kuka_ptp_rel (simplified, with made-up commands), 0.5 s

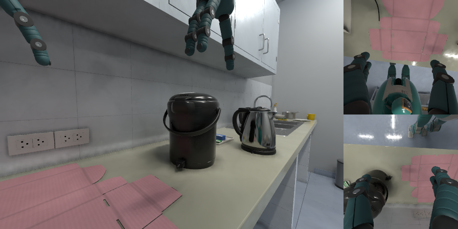R joints 8 133 23 111 138 -92 -57, 299 -326 346, 0 0 -100, 0 100 0, 126, tips 0 -75 146, 12 74 147, -12 74 147. L joints 114 30 -64 64 -77 109 -27, 479 -3 328, 0 0 -100, 0 -100 0, 126, tips 0 75 145, 12 -74 147, -12 -74 147. Torso joints 486. Base. Head -46 5. Camera 172 -67 249, 70 -71 -8, -72 -70 0

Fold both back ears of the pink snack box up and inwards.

R: PTP_REL {A1 -0.15, A2 0.06, A3 0.01, A4 -0.10, A5 0.00, A6 0.06, A7 -0.11}
L: PTP_REL {A1 0.01, A2 -0.11, A3 -0.04, A4 -0.22, A5 -0.04, A6 0.00, A7 -0.13}
SET_base({forward 6.5, left -31.1, turn_left -0.70})
